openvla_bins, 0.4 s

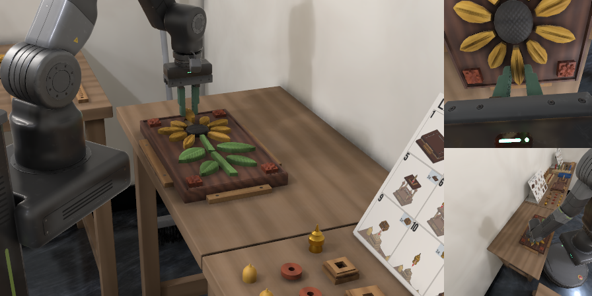R -83 -95 1618, 0 90 44, -94 15 -31, 21. Camera 679, 0 -90 -44

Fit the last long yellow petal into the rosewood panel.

127 134 132 128 128 128 34
